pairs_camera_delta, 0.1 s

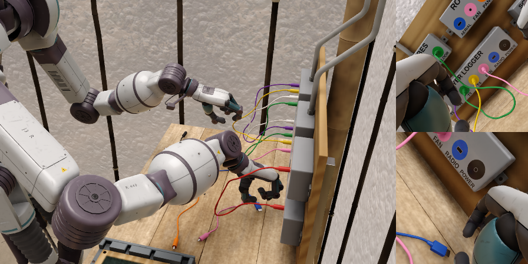R 196 216 1231, 9 90 43, 98 -15 11, 14, tips 24 34 134, 26 83 135, 8 54 93. L 114 -39 1405, 49 66 57, -84 18 51, 14, tips 24 -34 133, 26 -83 135, 9 -54 93. Base. Camera 872, 0 -85 -52

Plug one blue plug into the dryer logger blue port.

R: position x=-1 y=+2 z=+7 rotation rx=+0.0 ry=-0.4 rz=-0.3 grip=-1 thumb thumb_x=+0 thumb_y=+0 thumb_z=+0 index index_x=+0 index_y=+0 index_z=+0 middle middle_x=+0 middle_y=+0 middle_z=+0 | L: position x=+0 y=+0 z=+0 grip=+1 thumb thumb_x=-1 thumb_y=+0 thumb_z=+0 index index_x=+0 index_y=-1 index_z=+0 middle middle_x=+0 middle_y=+0 middle_z=+0 | base forward=+0 left=+0 turn_left=+0.0
